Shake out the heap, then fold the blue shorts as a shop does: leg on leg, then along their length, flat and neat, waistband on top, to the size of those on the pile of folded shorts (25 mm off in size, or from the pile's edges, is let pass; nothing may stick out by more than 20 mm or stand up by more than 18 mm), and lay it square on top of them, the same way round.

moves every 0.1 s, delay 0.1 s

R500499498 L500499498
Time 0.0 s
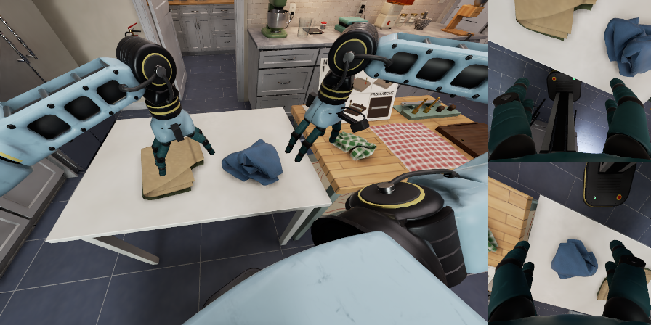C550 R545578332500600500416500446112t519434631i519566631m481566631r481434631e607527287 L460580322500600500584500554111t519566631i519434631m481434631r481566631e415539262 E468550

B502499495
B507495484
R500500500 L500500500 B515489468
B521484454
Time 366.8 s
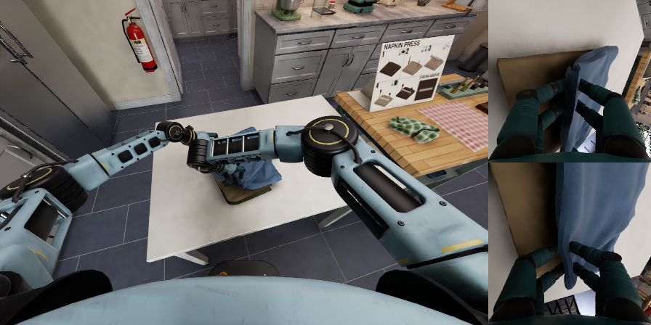C554 R491636331539589524575454547001t519488629i519506627m481509629r481490629e540560301 L469636366556575534565434539005t518513629i519492628m481491628r481511629e400577283 E500554

R490511493 L490510493
R492508494 L492507494
L495504495
hold
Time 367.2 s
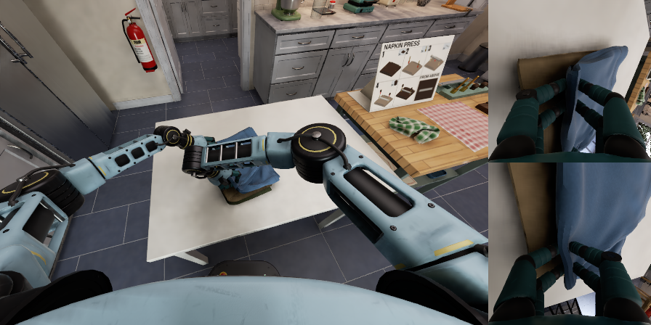C554 R487640329539589524575454547001t519488629i519506627m481509629r481490629e536563300 L466640364555576533565435540005t518513629i519492628m481491628r481511629e399578282 E500554

R500500498
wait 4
R500499498
hold
hold
hold
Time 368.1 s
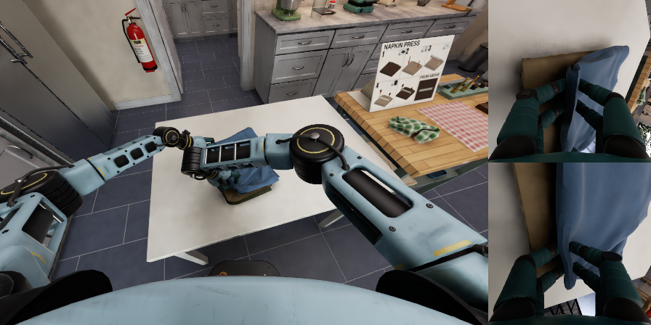C554 R486640329538589525575454547001t519488629i519506627m481509629r481490629e535563299 L465640364555576533565436539005t518513629i519492628m481491628r481511629e398578281 E500554

R499500497 L498500498
R497501496500501500500 L497501496
R494502494 L494502495500500501500
R491503494500502500500 L493502494
R490504493500502500500 L492503493499501500500
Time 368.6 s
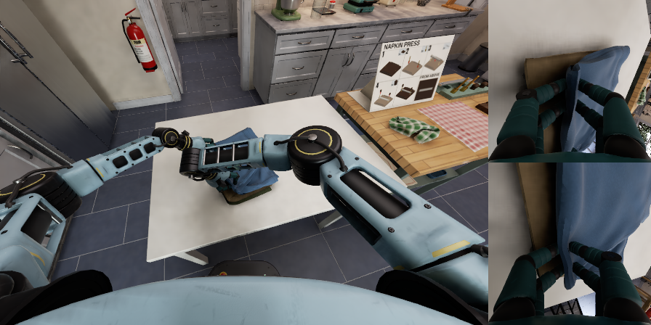C554 R485641328539589524576454547001t519488629i519506627m481509629r481490629e533564298 L464641363555577533566436539005t518513629i519492628m481491628r481511629e397578280 E500554

R490504493500502500500 L492503493499501500500
R491504493 L492503494
R493503494500501500500 L494503496
R496502496
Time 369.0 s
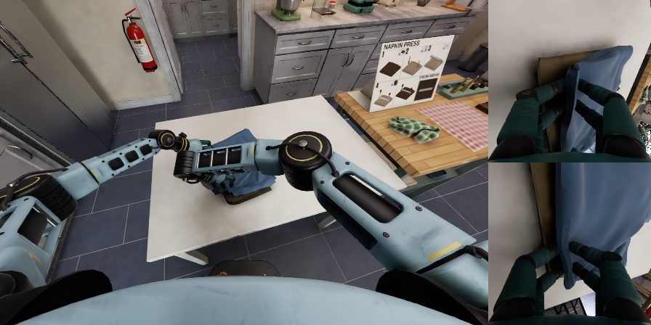C554 R481642326540589523576454545002t519488629i519506627m481509629r481490629e529566296 L461642361555577532566436539005t518513629i519492628m481491628r481511629e395578278 E500554

Lr500467479
R500500498500500500500t500521489
R500500499 L500499498
hold
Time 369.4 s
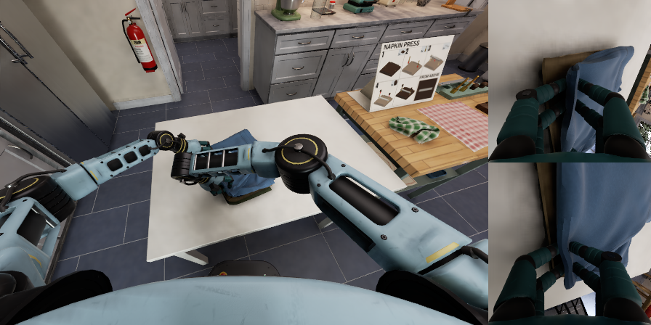C554 R481643326540588523576453545002t519488629i519506627m481509629r481490629e528566295 L460642361555577532566436539005t518513629i519492628m481491628r481511629e395578278 E500554

hold
R500500498t500520489 L500499499r500468479
R499499498t500518492i500476486m500473484r500528483 L499498499501500500500t500480490i500527483m500527483r500470481
R498498497t500514494i500481490m500477488r500523487 L499497499t500483492i500523487m500523487r500474485
R498498497501500500500t500513494i500483491m500480489r500521488 L498497499t500484493i500521489m500521489r500476487
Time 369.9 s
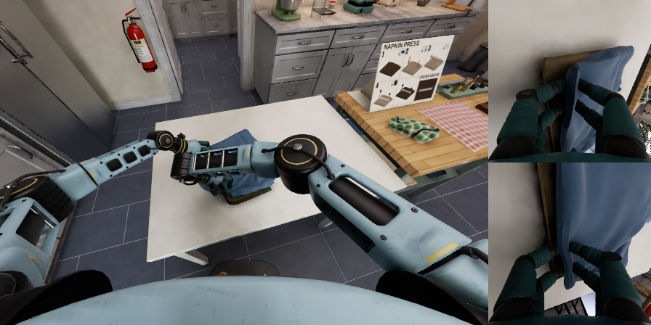C554 R480643325540588523576453545002t519488629i519506627m481509629r481490629e527566295 L460642361555577533566436539005t518513629i519492628m481491628r481511629e395578278 E500554

R498498497t500509497i500488495m500485493r500515493 L498497498t500488496i500515493m500515493r500482492
Rt500501500i500502501m500499499r500502499 L499497498t500498499i500501499m500502499r500496498
R499498498t500495502i500511503m500508502r500493501 L499497498t500504501i500492502m500492502r500506501
R499498498t500491501i500515503m500511502r500489501 L499497498500501500500t500508501i500488502m500489502r500510501
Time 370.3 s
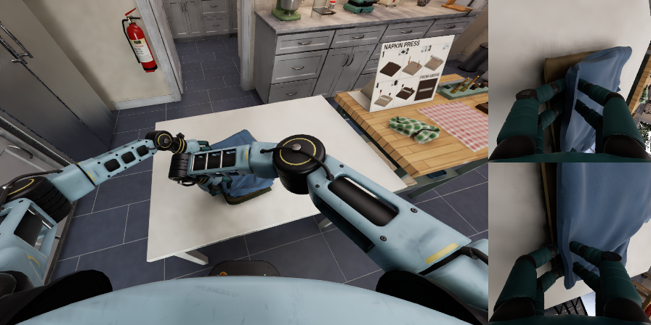C554 R480642325541588524576453544005t519487630i519508628m481511629r481489630e527566295 L459641361555577533566436539008t518514630i519489629m481489629r481512630e394578277 E500554

R499497498t500491501i500515502m500511501r500489501 L499496498t501508501i500488502m500489502r500510501
L500496498t501508501i500490501m500490501r500509501
R500498498t500497500i500505500 L500496498t500503500i500496500m500495500r500504500
R499498497i500501500 L499497498i500497500m500499500
